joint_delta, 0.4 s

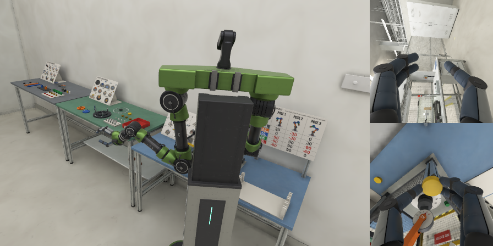R joints 18 19 99 26 -88 144, 597 -332 1038, -2 1 -100, -90 -43 1, 30, tips 0 -24 144, 12 22 146, -12 23 146. L joints 77 -17 140 0 -77 0, 181 660 1176, 22 97 -7, -2 -7 -100, 49, tips 0 34 146, 12 -33 146, -12 -32 146. Torso joints 734. Base. Camera -1009 158 1842, 91 0 -41, 3 -100 6

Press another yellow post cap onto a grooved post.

R500496492501511495485t500530488i500473488m500473489 L500500500500500500499t500500500i500500500m500500500 B500500500
